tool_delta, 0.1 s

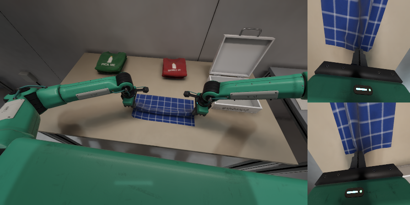R 237 607 350, -7 100 7, 13 -6 99, 2. L -120 606 399, 7 100 5, -14 6 -99, 2. Base. Head 8 55. Camera 1471, 0 82 57, 100 0 0

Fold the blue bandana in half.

R498489517500499500498 L498511517500499500498 B500500500
